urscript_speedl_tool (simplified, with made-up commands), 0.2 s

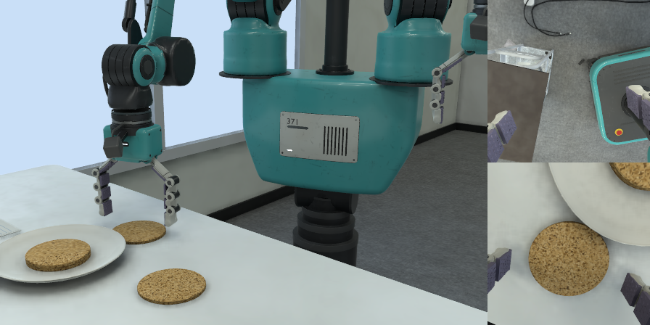R -180 337 861, 0 100 0, -92 0 39, 116. L 357 163 796, 0 100 0, -92 0 39, 116. Camera 363, 0 27 96, 100 0 0

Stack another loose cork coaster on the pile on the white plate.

right: speedl(in_tool([0.002, -0.001, 0.046, 0.00, 0.00, 0.00]), a=5)
right: rq_move(0)
left: speedl(in_tool([0.000, 0.000, 0.000, 0.00, 0.00, 0.00]), a=5)
left: rq_move(0)
